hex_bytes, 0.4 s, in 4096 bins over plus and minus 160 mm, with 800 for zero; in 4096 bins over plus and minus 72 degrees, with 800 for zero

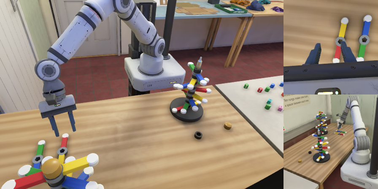R -251 529 428, 18 92 -36, -90 1 -44, 47. Base. Camera 1522, 3 63 78, 100 -5 0

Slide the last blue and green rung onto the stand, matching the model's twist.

7ACC519CE79C7DF8EC92E800800800
